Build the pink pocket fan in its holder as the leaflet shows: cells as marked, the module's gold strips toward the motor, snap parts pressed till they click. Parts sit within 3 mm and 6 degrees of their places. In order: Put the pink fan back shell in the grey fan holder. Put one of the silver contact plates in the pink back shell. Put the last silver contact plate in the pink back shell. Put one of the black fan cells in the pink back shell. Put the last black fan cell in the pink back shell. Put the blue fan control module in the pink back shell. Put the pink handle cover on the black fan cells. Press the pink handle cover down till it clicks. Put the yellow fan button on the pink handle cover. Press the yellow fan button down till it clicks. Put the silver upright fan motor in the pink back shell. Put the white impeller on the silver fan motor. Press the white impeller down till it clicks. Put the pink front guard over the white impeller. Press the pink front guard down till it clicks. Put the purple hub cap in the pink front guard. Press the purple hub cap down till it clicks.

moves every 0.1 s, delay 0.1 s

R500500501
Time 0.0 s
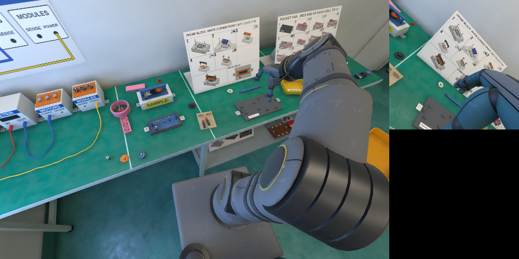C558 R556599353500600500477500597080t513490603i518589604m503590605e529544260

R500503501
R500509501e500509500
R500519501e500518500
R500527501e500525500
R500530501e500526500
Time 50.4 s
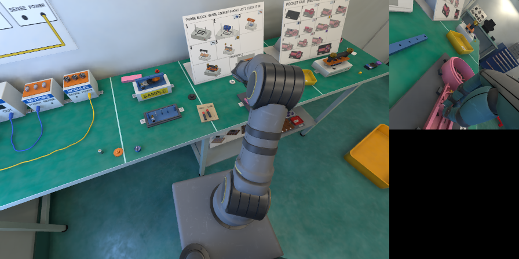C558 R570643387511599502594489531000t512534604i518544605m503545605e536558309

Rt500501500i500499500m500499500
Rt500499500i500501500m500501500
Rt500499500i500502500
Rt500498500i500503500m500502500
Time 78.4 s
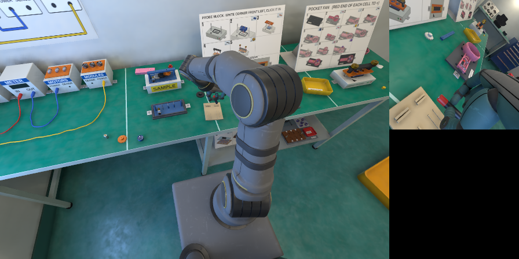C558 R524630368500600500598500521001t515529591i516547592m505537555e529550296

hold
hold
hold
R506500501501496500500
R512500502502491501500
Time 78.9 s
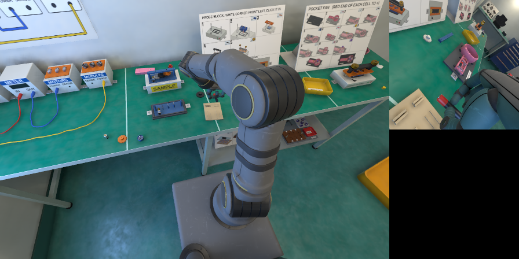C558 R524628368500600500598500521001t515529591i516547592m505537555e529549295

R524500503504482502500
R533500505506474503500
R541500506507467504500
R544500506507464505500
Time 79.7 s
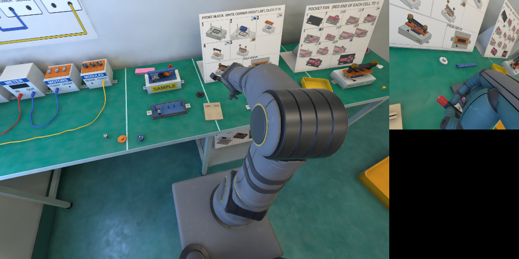C558 R544629371489599508569502572000t515529591i516547592m505537555e532545278

R529498505504479504500
R526499505503481504500
R527500505503479504500
R530501507502475505500
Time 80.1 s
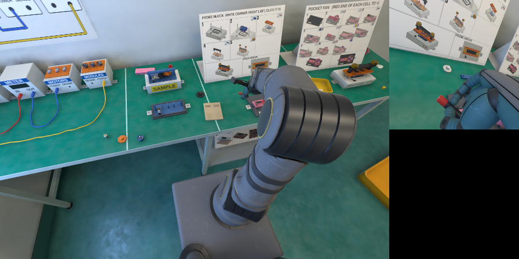C558 R555628373481598508548502588000t515529591i516547592m505537555e535545279

R535500508503471507500
R540499510503467508500
R543502510503464509500
R541514509501466508500e553531539
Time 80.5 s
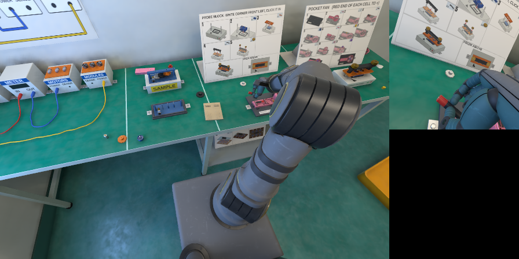C558 R566629375472596503517502598000t515529591i516547592m505537555e543547287

R536528507500471507500
R523533505500481505500
R511529502
R502518501
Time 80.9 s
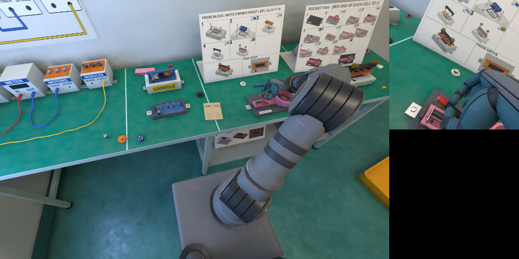C558 R578636377464593492481501598000t515529591i516547592m505537555e560559299

R500508500
hold
hold
hold
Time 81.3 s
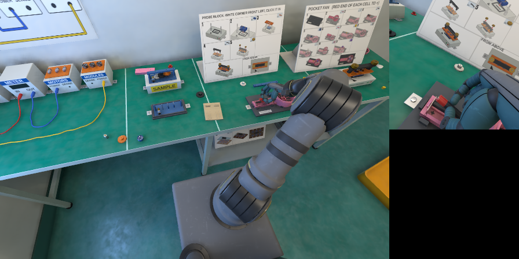C558 R579640377464593492479501598000t515529591i516547592m505537555e562561301

hold
hold
R499500500
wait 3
R499502500499500502500
R498504499499500503500
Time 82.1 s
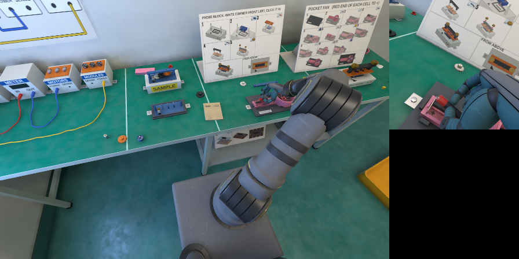C558 R579640377464593492479501598000t515529591i516547592m505537555e562561301

R498507498499500505500
R498509498499501505500
R499510499499501504500
R499509500
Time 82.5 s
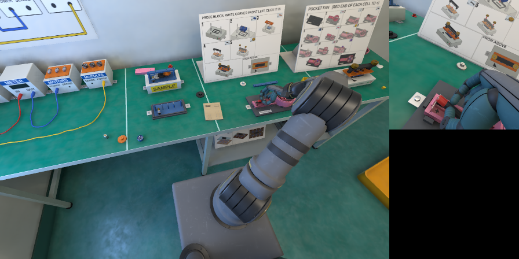C558 R578643376459591491480501598000t515529591i516547592m505537555e564562302

R500508500
R500506500
R501504501
R502501501500500499500
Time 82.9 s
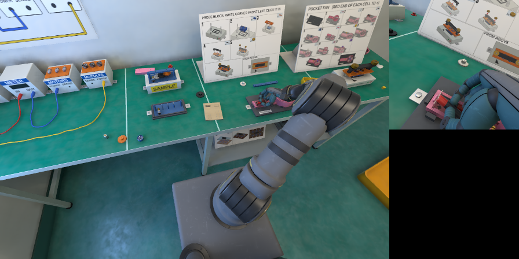C558 R578646376458590490480501598000t515529591i516547592m505537555e565564303

R502500501501500497500
R501500500501500494500
R499501500502500490500
R499501500503500486500
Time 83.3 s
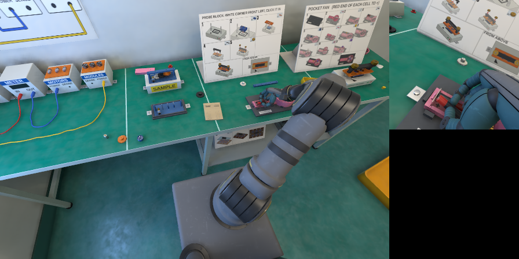C558 R579646376461592491480501598000t515529591i516547592m505537555e565564302

R499500500504500484500
R499499500504500484500
R499499500503500487500
R499499500502500490500
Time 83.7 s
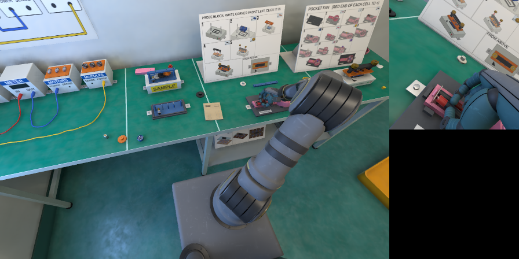C558 R579646376479598495480500598000t515529591i516547592m505537555e560559300

hold
hold
hold
Rt500503499m500501499
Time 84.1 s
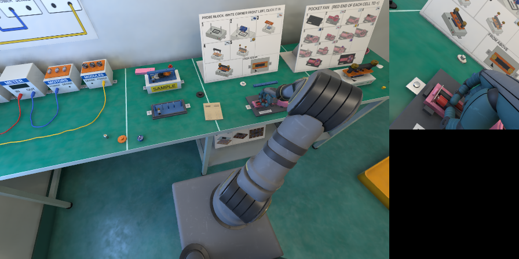C558 R579646376485599497480500598000t515529591i516547592m505537555e558557299

Rt500501499i500499499m500500499
Rt500499500i500501500m500499500
Rt500498500i500502500m500499501
Rt500498500i500503500
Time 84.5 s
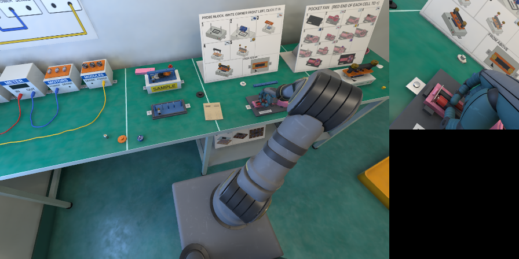C558 R579646376485599496480500598001t515528591i516547592m505536554e558557299

Rt500496500i499506500m500500503
Rt500498500m500500505
Rt500499500i499503500m500500505
Rm500501504
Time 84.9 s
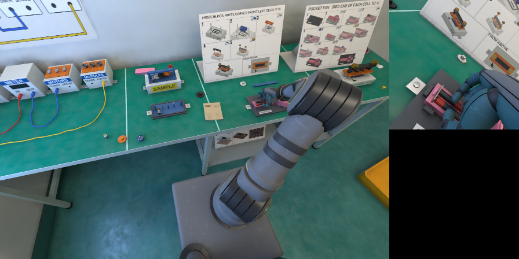C558 R579646376485599496480500598006t515525591i515553592m505536558e558557299

R500497501
R500492501
R500480501
R500469500501500498500m500500501
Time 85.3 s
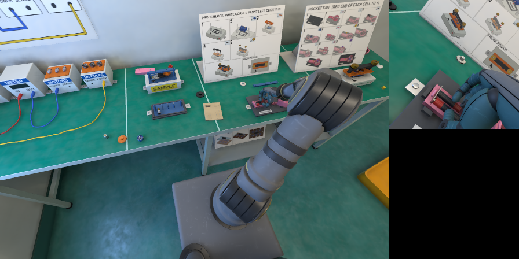C558 R579645376485599496480501598007t515525591i515553592m505537561e558557299

R502462501502499493500
R505462501503500488500
R505469502502500488500
R504478501502500491500
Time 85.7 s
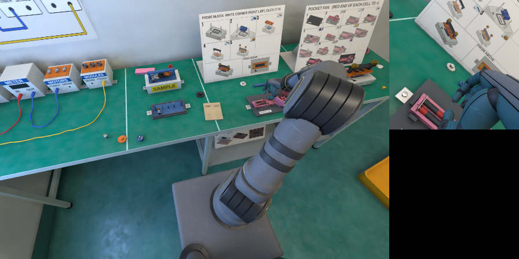C558 R581633377494600499480500598007t515525591i515553592m505537562e553553295

R502489501
hold
hold
hold
hold
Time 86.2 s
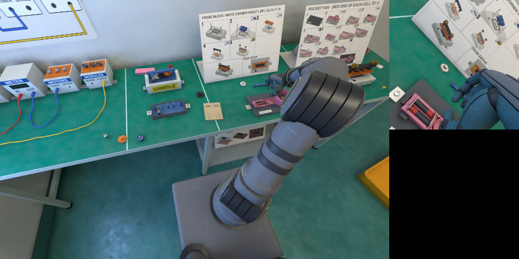C558 R581628377500600500480500598007t515525591i515553592m505537562e550551292

Rt500498503i499504504m500500504
Rt500488511i499514512m499504520
Rt500476513i501527513m498524537
Rt500471510i504531507m498544538
Rt499474503m499545524
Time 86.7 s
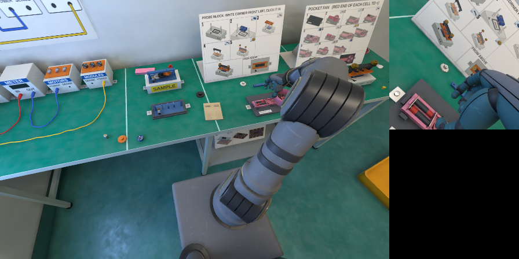C558 R581629377500600500480500598036t515510603i514573605m504546590e550551292

Rt498485499m500533508
Rt498493498i501504499m500518500
Rm500508500
hold
